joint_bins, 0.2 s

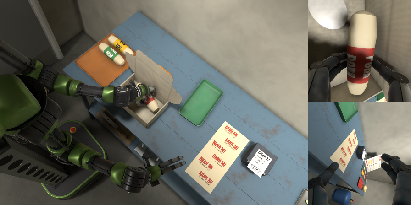R joints 68 -6 125 22 -98 -42, 373 -574 1040, 89 -31 -34, 33 -11 94, 100, tips 0 -59 146, 12 58 146, -12 58 146. L joints -53 23 72 -51 -55 -119, 541 -221 905, 36 -5 -93, 92 -12 37, 48, tips 0 33 145, 12 -33 147, -12 -33 147. Torso joints 687. Base. Camera 140 -578 2071, 32 24 -92, 74 -67 8

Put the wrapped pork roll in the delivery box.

128 128 128 128 128 128 202 128 128 128 128 128 128 128 128 128 128 130 117 122 131 138 68 128 131 129 128 126 128 128 126 128 128 128 128 128
